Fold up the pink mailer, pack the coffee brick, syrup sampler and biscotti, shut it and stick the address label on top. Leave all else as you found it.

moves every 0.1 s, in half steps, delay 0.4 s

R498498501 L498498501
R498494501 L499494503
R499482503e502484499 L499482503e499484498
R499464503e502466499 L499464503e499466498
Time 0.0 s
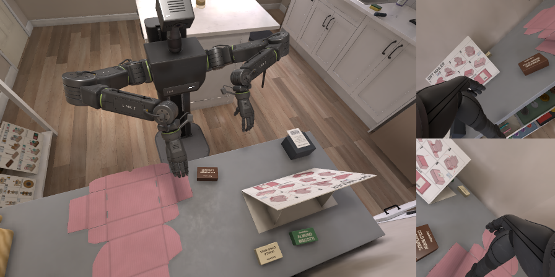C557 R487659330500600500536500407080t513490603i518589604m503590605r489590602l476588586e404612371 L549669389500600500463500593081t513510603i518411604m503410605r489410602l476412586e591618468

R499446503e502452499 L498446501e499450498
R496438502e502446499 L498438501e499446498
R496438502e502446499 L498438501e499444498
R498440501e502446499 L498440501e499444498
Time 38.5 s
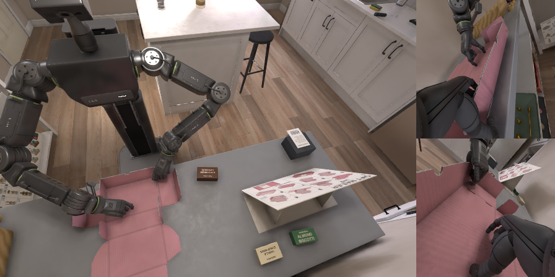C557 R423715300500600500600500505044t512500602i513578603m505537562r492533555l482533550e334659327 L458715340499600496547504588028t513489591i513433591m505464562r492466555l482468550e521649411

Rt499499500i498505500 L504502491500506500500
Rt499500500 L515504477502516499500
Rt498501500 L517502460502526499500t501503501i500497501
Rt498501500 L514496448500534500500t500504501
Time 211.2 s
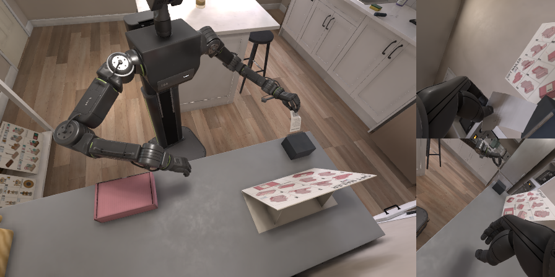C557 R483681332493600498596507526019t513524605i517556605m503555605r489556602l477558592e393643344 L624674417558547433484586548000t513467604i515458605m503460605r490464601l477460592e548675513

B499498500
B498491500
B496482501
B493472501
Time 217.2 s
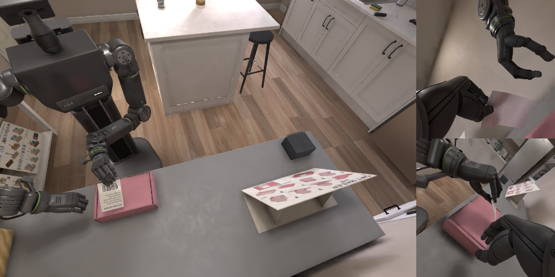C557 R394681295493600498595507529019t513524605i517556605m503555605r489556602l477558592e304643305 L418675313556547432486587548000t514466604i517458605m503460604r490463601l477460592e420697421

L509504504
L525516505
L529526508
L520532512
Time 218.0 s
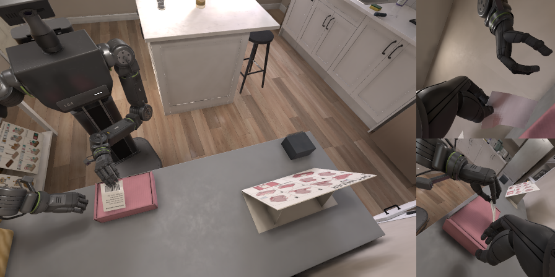C557 R394681295493600498595507529019t513524605i517556605m503555605r489556602l477558592e304643305 L421677314555547431487587548000t513467603i518458605m503459605r490463601l477460592e423698423

R560528525500502500500 L485538519
R571534529 L487538518
R574536529 L486538516
R572536530497502499500 L485536515
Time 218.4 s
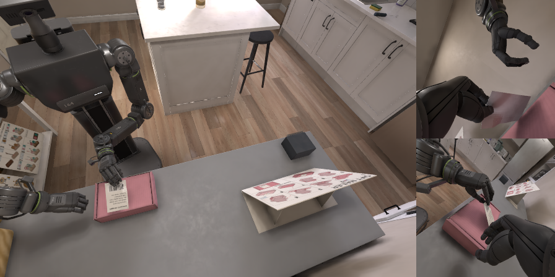C557 R394681295493600498595507529019t513524605i517556605m503555605r489556602l477558592e305643305 L421683317555547431487587548000t513467603i518458605m503459605r490463601l477460592e423698427

R567536529 L487526509
R557536522 L494514505
R542532516499502498500
R529530512 Lt497489496i499509497m501505497
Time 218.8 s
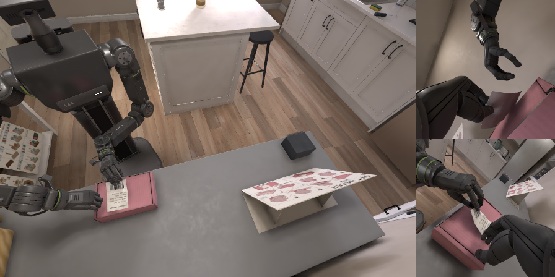C557 R405687299493600499596507528019t513524605i517556605m503555605r489556602l477558592e315648304 L418690319555547431487587548000t513467603i518458605m503459605r490463601l477460592e422699430

R518526509
R510522506
R504518503
Lt498486494i499507497r500502499
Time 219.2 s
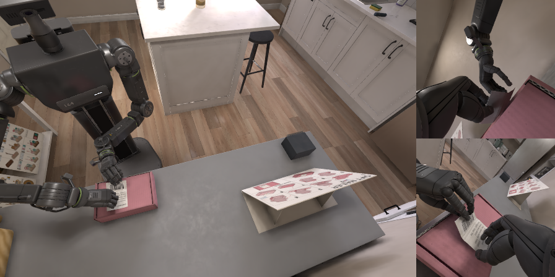C557 R416693303493600498596507527019t513524605i517556605m503555605r489556602l477558592e324652304 L417694320555547431487587548000t513467603i518458605m503459605r490462601l477460592e422699431

Ri500501501 Lt498483493
Rt499502499 Lt499481492i499507497m501506497
Lt499480492i500508497r501503498
Rt499503499i501503502
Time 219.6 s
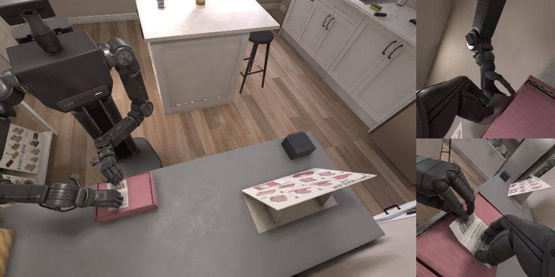C557 R418697303494600498596507527020t513522605i517555604m503555605r489556602l477558592e326654305 L417694320555547431487586548000t513468604i518460605m503459605r490462602l477460592e422699431

Lm500507496
Rt500504499 Li498507497r500501499
Ri500504501
Rt500504499i500505501
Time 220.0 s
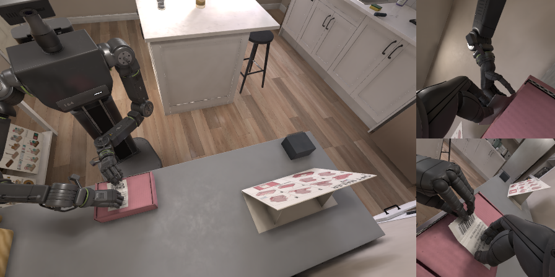C557 R418697303494600498596506527021t513521605i517554604m503555605r489556602l477558592e326654305 L417694320555547431487586548000t513468604i517459605m504459605r490462602l477460592e422699431

Lt500490496i500503499m501504498
Ri500505501 Lt501500500i501500500m501500500
Rt501501500 Lt500501500i501499500m500499500r500499500l500499500
Rt500499501i500506502 Lt500501500i501498501m500498500r500498500l500498500
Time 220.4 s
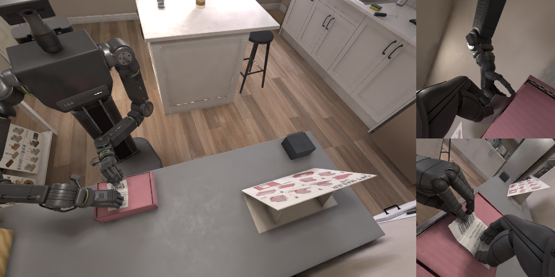C557 R418697303494600498596506527020t512522604i518554605m503555605r489556602l477558592e326654305 L417694320555547431487586548000t512468604i518460605m502459605r490463600l477460592e422699431

Rt500498501 Lt500501500i500497501m500497500r500497500l500497500
Lt499502500i501496502m500496500r500496501l500496500
Ri500507501 Lt499508499i500487501m500490500r500491501l499488500
Lt499509499i500488501m501491500l499490500
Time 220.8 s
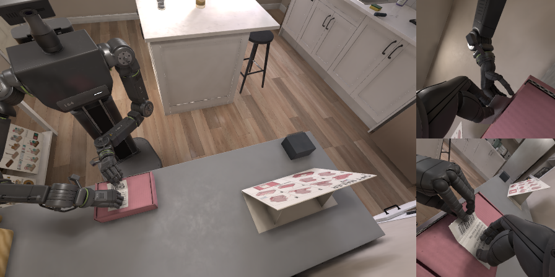C557 R418697303494600498596506527016t512525604i518554605m503555605r489556602l477558592e326654305 L417694320555547431487586548000t513470605i519460605m502459605r490463600l477460592e422699431

Ri500508501 Lt499508499i499488501r500492501l500493500
Lt499505499i499497499r500493501l500495500
Li499500499
Ri499508502 Lt499501500
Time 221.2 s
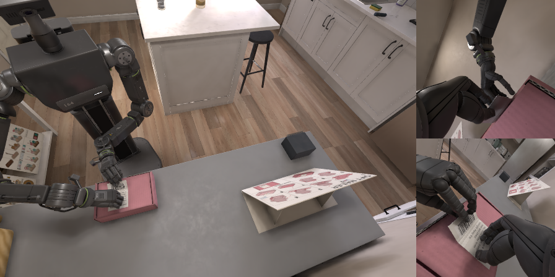C557 R418697303494600498596506527018t512523605i518554605m503555605r489556602l477558592e326654305 L417694320555547431487587548006t513473605i519456606m502454605r490458601l477455592e422699431

Ri499509502 Lt499499500
Rm500501501 Lt499498500
Lt499497500
Ri500509502 Lt499497500
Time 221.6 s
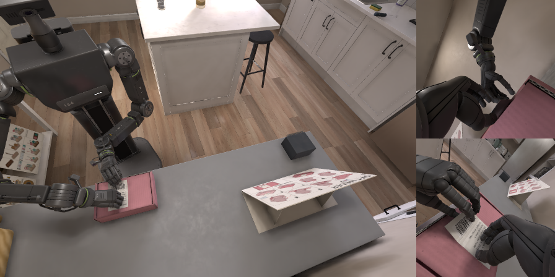C557 R418697303494600498596506527019t512523605i518554605m503555605r489556602l477558592e326654305 L417694320555547431487587548022t513481604i518447606m503447605r490448602l477446592e422699431

hold
Ri500510502 L501500502t499498500
L504500503
L504502503
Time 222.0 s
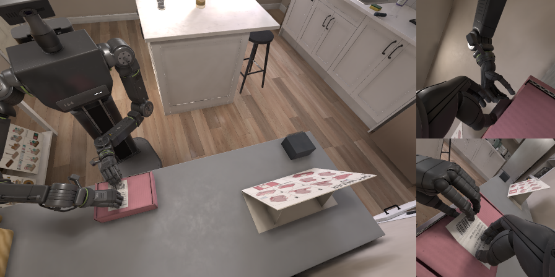C557 R418697303494600498596506527019t512523605i517554605m503556605r489556602l477558592e326654305 L417694320555547431487587548021t513480604i518447605m503447605r490447602l477445592e422699431

hold
hold
Ri501510501
Lt499500501
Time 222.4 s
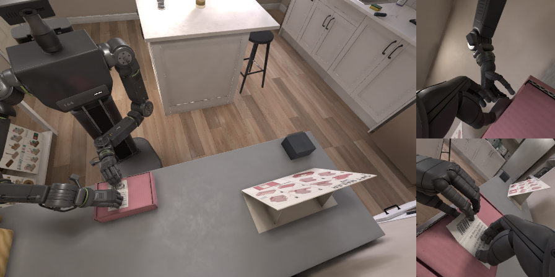C557 R418697303494600498596506527019t512523605i517555605m503556605r489556602l477558592e326654305 L417694320555547431487587548018t512478604i518447605m503447605r490447602l477445592e422699431

Ri501511501 Lt500499500
L501498502t501498500
L501498506t501497500
Ri500510502 L498498510
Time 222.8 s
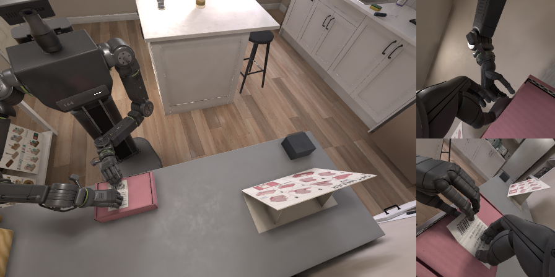C557 R418697303494600498596506527019t512523605i518555605m503556605r489556602l477558592e326654305 L417694321555547431487587548018t512477604i518447605m503447605r490447602l477445592e422699431

L497498513
L497498515
L498498514
L498500514
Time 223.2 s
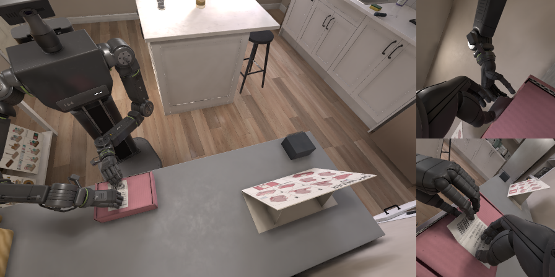C557 R418697303494600498596506527019t512523605i518556605m503555605r489556602l477558592e326654305 L417694321555547431487587548016t512475604i518447605m503447605r490447602l477445592e422699431

L497498513
L496498513
L497498515
L498498514e506500508
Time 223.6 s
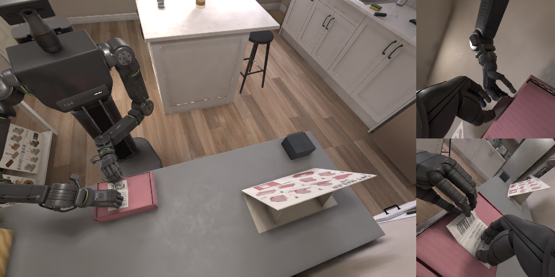C557 R418697303494600498596506527020t512523605i518556605m503556605r489556602l477558592e326654305 L416693323555547431487586548015t513474605i518447605m503447605r490447602l477445592e422699433

L498498514
L497498513
hold
hold
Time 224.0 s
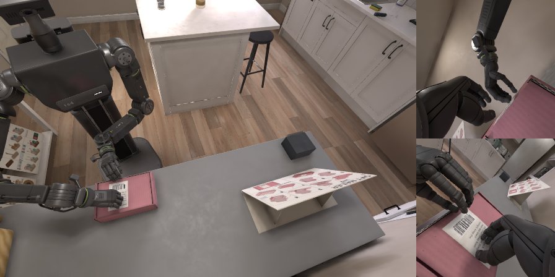C557 R418697303494600498596506527020t512523605i518556605m503556605r489556602l477558592e326654305 L416693325555547431487587548015t513474605i518447605m503447605r490447602l477445592e422699435

L502500504
hold
hold
hold
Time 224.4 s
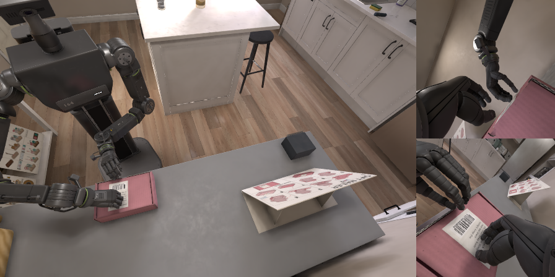C557 R418697303494600498596506527020t512523605i518556605m503555605r489556602l477558592e326654305 L415693327555547431487587548015t513474605i518447605m503447605r490447602l477445592e423699436

L529498508
Ri500509502 L557498515
Rm500501501 L580498519
L585498521
R499510503 L587498520
L587498520
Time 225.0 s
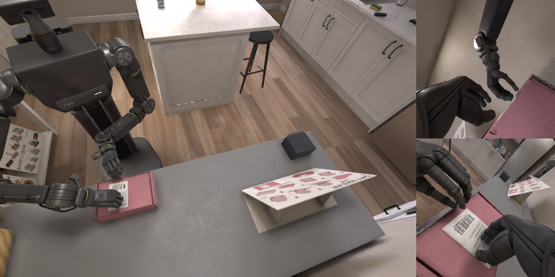C557 R418697303494600498596506527020t512523605i518556605m503556605r489556602l477558592e326654305 L418693327555547431487586548015t513474605i518447605m503447605r490447602l477445592e423699437

L587498520e560480530
L584498519
L569502512
L554508504
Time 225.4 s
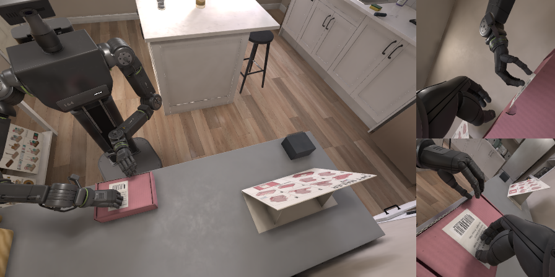C557 R418697303494600498596506527019t512523605i518555606m503555605r489556602l477558592e326654305 L432693331555547431487586548015t513474605i518447605m503447605r490447602l477445592e432697442

L530514498
R497510499m500502500 L515516499
R486510491 L504514500
R477508485
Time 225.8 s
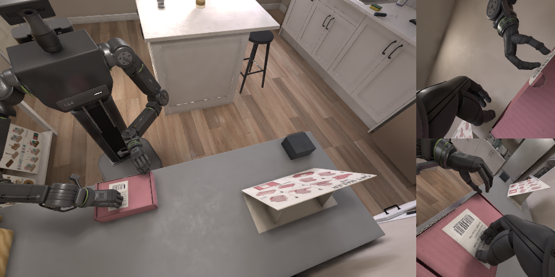C557 R418697303494600498596506527019t512523605i518555606m503555605r489556602l477558592e326654305 L445693333555547431487587548015t513474605i518447605m503447605r490447602l477445592e442694446

R471510492
R470510507m500499500 Lt499504501
R473512530i499498500 Lt499505501
R474514550i500494499 Lt499506501
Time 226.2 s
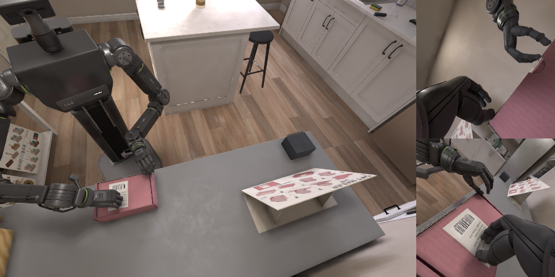C557 R417696303494600498596506527022t512523605i518559606m503557605r489556602l477558592e325654305 L448695333555547431487587548012t513471604i518447605m503447605r490447602l477445592e443693447

R476514562i501490499 Lt499507501
R478512566i501490499 Lt500508502
R483512563i501491499 Lt499509502
R494510557i501492499e501504502
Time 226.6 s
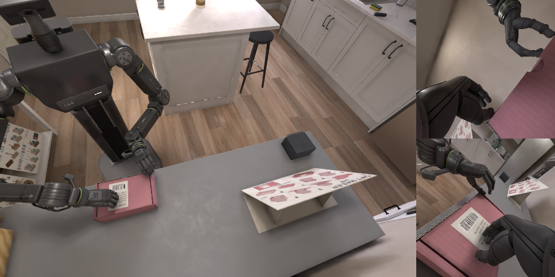C557 R413696304495600498596505526026t512523605i516568607m503556605r489556602l477558592e321654305 L448696332555547431486586548010t513470604i518447605m503447605r490447602l477445592e443693447

R513510547i501492499 Lt499510502
R534508534i501493499 Lt499511502
R545506517i501496499
R546504498i501501500 Lt500512502
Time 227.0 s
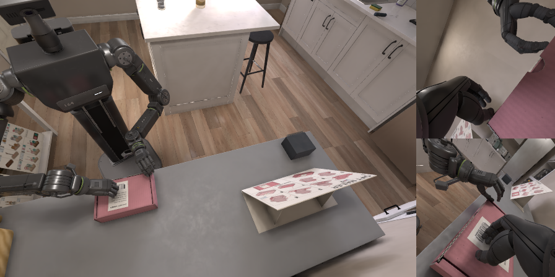C557 R411697315495600498596505526022t512523605i516559606m503556605r489556602l477558592e317655306 L448695332555547431487587548011t513470604i518447605m503447605r490447602l477445592e443693447

R536502474i501504501m500504502
R529502456i501505501m500505502 Lt499513502
R521502444i501506502m500506503 Lt499513502
R518502439i501506502m500506503 Lt499514502
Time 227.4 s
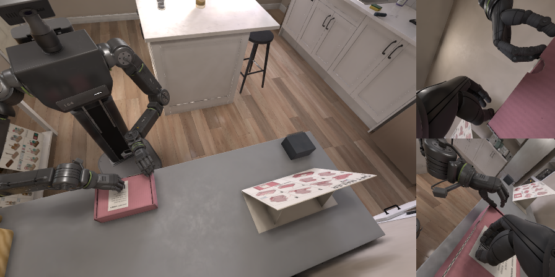C557 R416698319494600498596506526015t512523605i517549604m503552604r489556602l477558592e322656306 L448695332555547431487587548012t513471604i518447605m503447605r490447602l477445592e443693447

R519502436i500506502m500506503
R518500439i500505501m499506502 L502500504t498514502
R513480455m499506502 L504486512t498515502
R502458474t500498500i499505500m499508502r500502500l500502500 L507470523t498518501i500497500m500497500r500497500l500497500
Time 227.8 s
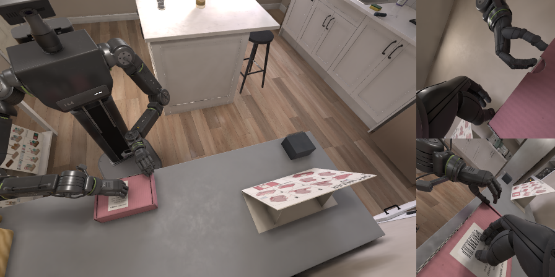C557 R421697312494600498596507527017t512523605i518552604m504553604r489556602l477558592e328656305 L448695332555547431487587548012t513471604i518447605m503447605r490447602l477445592e443693447

R486440489t500492500i499508500m499512501r500508500l500507500 L509456536t497523500i500492500m500492500r500491500l500492500
R463436494t500487500i499511500m500510499r501510500l500513500 L511450544t497525497i500487500m500487500r500488500l500489500
R430444491t500483500i500514500m500512499r500514500l500514500 L514450549t499518497i500483500m501486500r500485500l499483500
R401458484t500482500i500516500m501513499r500518500l500514498 L518454552t501508499i500482500m501484501r500482500l500484499
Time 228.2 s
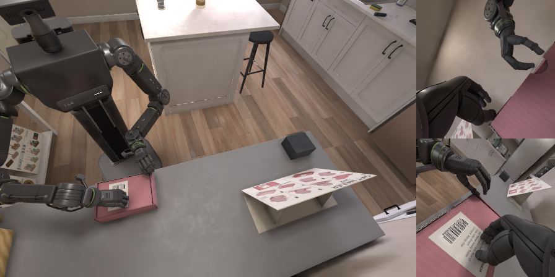C557 R423696303494600498596507527022t512523605i519557606m503559606r489556602l477558592e331655305 L448694333555547431487586548017t514476605i518447605m503447605r490447602l477445592e443693447

R381466478t500482500i500517499m501516499r500519500l500513496 L521458554t501506501i500481500m500482501r500483500l501485497e534470548
R374470478t500483498i500515498m500516499r500516499l500513494 L522462552t501508500i500482499m500480500r500480500l501488495e536466547
R374470478 L515472537m500485499l500490495
R374470479m500506500r500507499l500506497 L508486520l499493496
